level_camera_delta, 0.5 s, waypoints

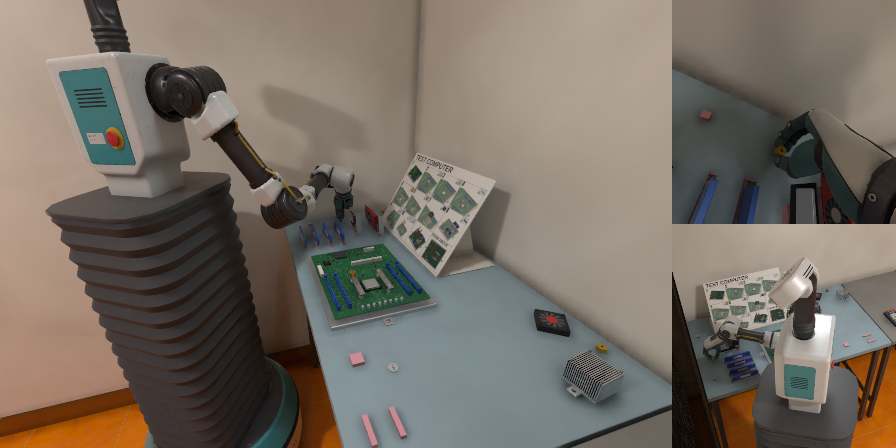R -9 481 1149, 0 100 4, -1 -4 100, 9, tips 15 35 125, 24 59 125, 6 59 126, -9 41 58, -21 41 52. Base. Camera 510, -2 41 91, 100 6 0

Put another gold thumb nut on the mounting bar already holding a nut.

R500414501500500500491t501511496i499495498m500495498r499502498l500501499 B500500500
